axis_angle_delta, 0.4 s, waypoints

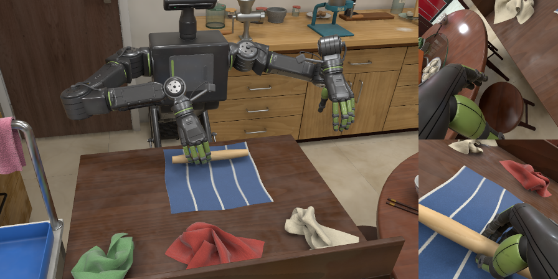R 459 -21 825, -1 24 -97, 100 9 1, 24, tips 15 26 124, 20 66 125, 5 65 125, -13 64 122, -28 63 109. L 452 380 912, 0 0 -100, -100 0 0, 96, tips 15 12 123, 21 -106 124, 4 -106 125, -13 -107 122, -28 -104 102. Base. Camera 1386 -207 1496, -82 18 -54, 20 98 1

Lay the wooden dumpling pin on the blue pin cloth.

right position: 0.0 0.2 -0.5; rotation: 0.24 0.04 -0.97 1.4; gripper: 1.0; thumb: -0.1 2.0 -0.6; index: 0.0 -1.2 -0.3; middle: 0.0 -0.5 -0.2; ring: 0.0 -0.3 0.0; little: 0.0 0.0 0.0
left position: 0.0 0.0 0.0; rotation: 0.68 -0.73 0.01 0.1
base: 0.0 0.0 0.0
